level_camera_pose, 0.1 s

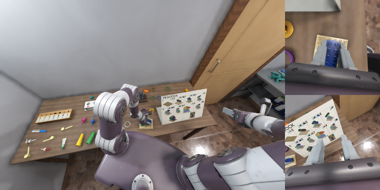R 495 484 247, 12 70 70, 99 0 -17, 43. L 61 850 323, 55 84 1, -1 1 -100, 30. Base. Camera 902, 0 80 60, 100 0 0
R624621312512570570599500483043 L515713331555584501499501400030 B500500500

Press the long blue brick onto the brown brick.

L515714330555584501499501400000
